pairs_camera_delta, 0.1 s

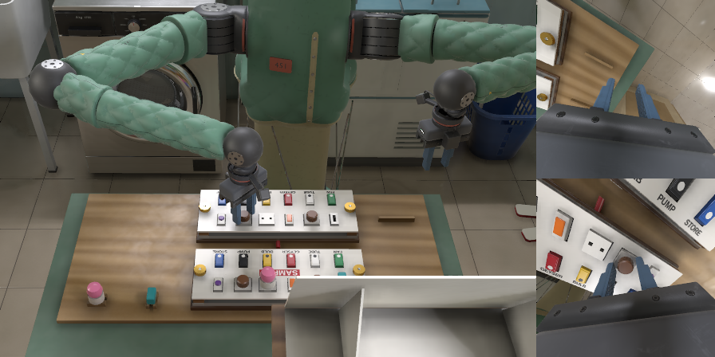R -58 84 1610, -2 73 68, -69 48 -53, 36. L 394 -38 1593, -2 73 68, 96 -18 23, 38. Base. Camera 1232, 2 -73 -68

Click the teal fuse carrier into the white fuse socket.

R: position x=-1 y=-8 z=-10 rotation rx=+0.0 ry=+0.2 rz=+0.2 | L: position x=+0 y=+0 z=+0 rotation rx=+0.0 ry=+0.1 rz=-0.1 | base forward=+0 left=+0 turn_left=+0.0
